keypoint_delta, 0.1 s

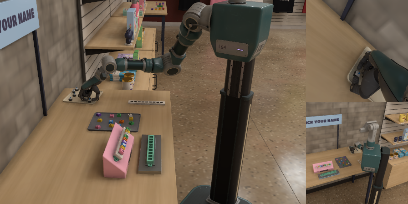R -312 671 1495, 0 100 1, -100 0 -3, 10, tips 18 29 106, 17 65 108, 6 44 74, -10 40 66, -21 39 59. Base. Camera 678, 1 41 91, 100 -2 0

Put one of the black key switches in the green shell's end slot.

R500500500494499499507499500t500505500i501495500m500500500r500499500l501500500 B500500500
